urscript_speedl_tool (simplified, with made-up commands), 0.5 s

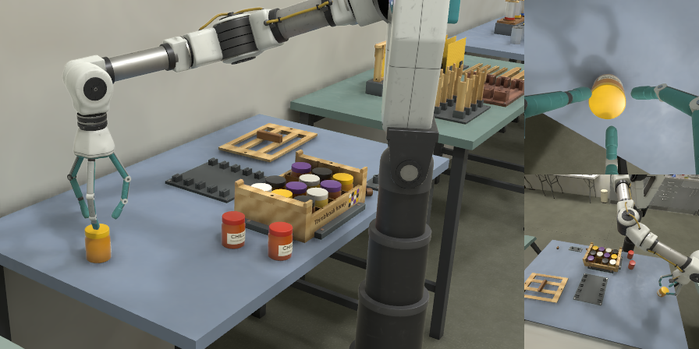R -327 702 1479, 2 100 0, 87 -2 -50, 55, tips 0 -34 199, 29 17 199, -30 17 200. Base. Camera 800, 1 37 93, 100 -3 0

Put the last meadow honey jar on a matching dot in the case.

speedl(in_tool([-0.002, -0.001, 0.005, 0.01, 0.00, 0.00]), a=5)
rq_move(173)
set_thumb([0.000, -0.004, 0.000])
set_index([0.004, 0.002, 0.000])
set_middle([-0.002, 0.001, -0.001])
set_base([0.000, 0.000, 0.000])
